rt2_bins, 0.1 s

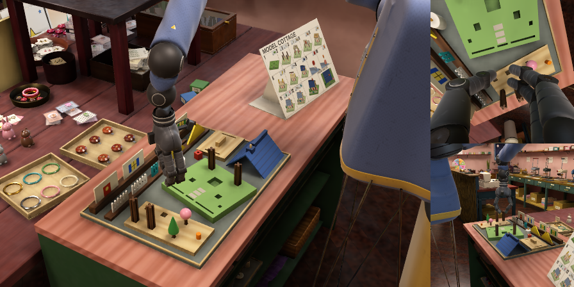R 630 165 142, -4 0 -100, -72 69 3, 23, tips 0 -23 177, 15 23 178, -15 22 178. Camera 94 1303 1107, 27 -78 -57, -94 -33 0

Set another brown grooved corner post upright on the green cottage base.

0 132 145 129 127 126 132 218 128 128 128 128 128 128 128 128 128
